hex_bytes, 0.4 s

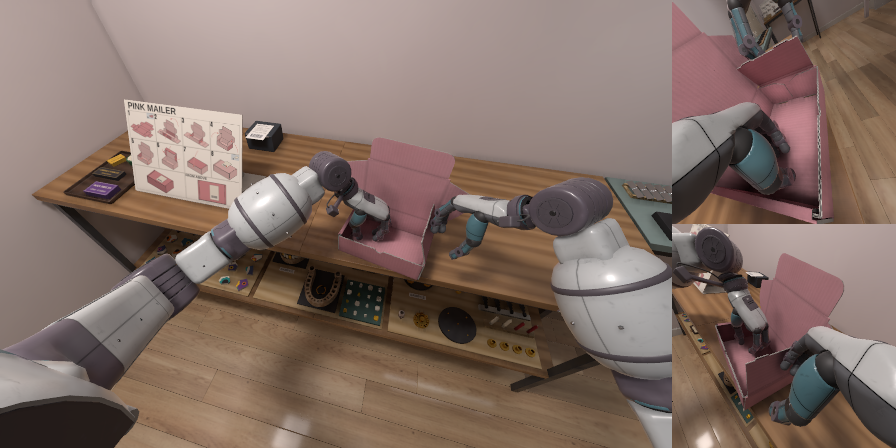R 272 507 396, -26 97 -6, -25 -1 97, 59, tips 22 18 153, 30 97 154, 6 98 154. L 97 613 497, -2 100 -1, -100 -3 -7, 28, tips 22 -34 153, 30 -81 154, 6 -83 154. Base. Head 14 49. Camera 637, 0 75 66, 100 0 0

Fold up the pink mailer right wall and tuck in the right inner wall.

8288FC8DE87E6702407EC800800800800800800800800800800800800800800800B128008008008007F1802800800800800800800800800
